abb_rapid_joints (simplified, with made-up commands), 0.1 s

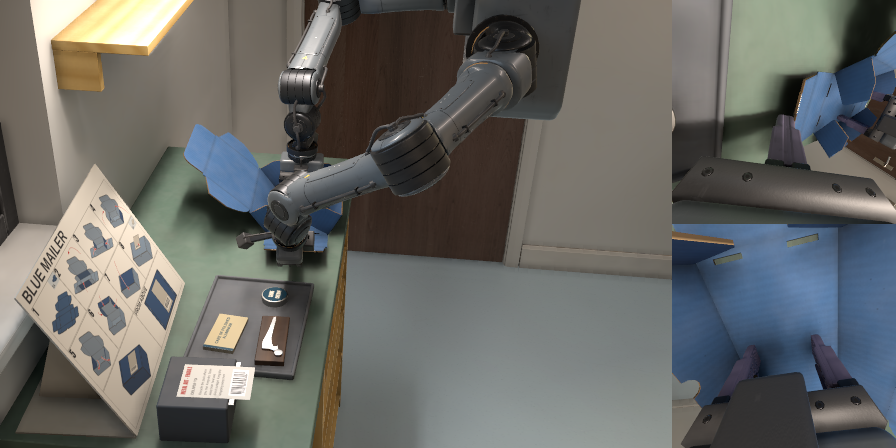R joints 84 7 -114 89 -65 -5 78, 428 -8 15, 0 0 -100, 100 5 0, 70. L joints 80 66 -116 104 -30 19 -49, 415 239 36, 4 -64 -76, 5 -76 65, 0. Torso joints 606. Base. Camera 222 1695 993, 6 -86 -51, -100 -9 3
T_ROB_R: MoveAbsJ [84.2,7.1,-113.9,88.6,-65.4,-5.1,78.5], v10, fine, tool0;
T_ROB_R: g_MoveTo 69.7;
T_ROB_L: MoveAbsJ [79.7,65.9,-116.3,104.2,-30.5,19.0,-49.1], v10, fine, tool0;
T_ROB_L: g_MoveTo 0.0;
Set_torso [606.1];
Set_base [0.0,0.0,0.0];

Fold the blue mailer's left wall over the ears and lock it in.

T_ROB_R: MoveAbsJ [83.4,6.9,-114.4,88.1,-64.7,-5.7,78.3], v40, fine, tool0;
T_ROB_R: g_MoveTo 69.9;
T_ROB_L: MoveAbsJ [78.7,66.2,-116.3,104.7,-25.0,23.3,-48.0], v150, fine, tool0;
Set_base [0.0,0.2,0.0];
